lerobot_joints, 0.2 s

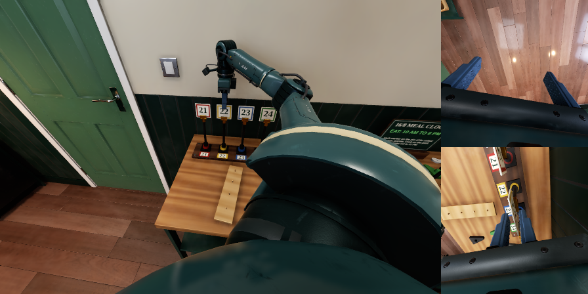R joints 85 71 -64 62 -101 107 -40, 449 -587 281, 1 1 -100, 50 -87 -1, 18. L joints -32 79 56 122 95 -115 32, 291 438 285, 0 0 -100, -12 99 0, 110. Torso joints 431. Base. Head -53 40. Camera 81 -68 569, 46 -61 -64, -80 -60 0
{"right_j1.pos": 84.7, "right_j2.pos": 70.8, "right_j3.pos": -64.5, "right_j4.pos": 62.2, "right_j5.pos": -100.9, "right_j6.pos": 107.0, "right_j7.pos": -40.3, "right_grip.pos": 16, "left_j1.pos": -31.8, "left_j2.pos": 79.1, "left_j3.pos": 56.2, "left_j4.pos": 122.2, "left_j5.pos": 94.6, "left_j6.pos": -115.0, "left_j7.pos": 32.2, "left_grip.pos": 100, "t1.pos": 431.3, "forward.pos": 0.0, "left.pos": 0.0, "turn_left.pos": 0.0, "pan.pos": -53.0, "tilt.pos": 40.1}

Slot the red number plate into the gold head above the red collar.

{"right_j1.pos": 87.1, "right_j2.pos": 73.5, "right_j3.pos": -63.2, "right_j4.pos": 65.2, "right_j5.pos": -100.7, "right_j6.pos": 111.1, "right_j7.pos": -40.2, "right_grip.pos": 16, "left_j1.pos": -31.8, "left_j2.pos": 79.0, "left_j3.pos": 56.3, "left_j4.pos": 122.4, "left_j5.pos": 94.6, "left_j6.pos": -115.1, "left_j7.pos": 32.3, "left_grip.pos": 100, "t1.pos": 431.3, "forward.pos": -0.1, "left.pos": -0.1, "turn_left.pos": 0.0, "pan.pos": -52.9, "tilt.pos": 40.1}
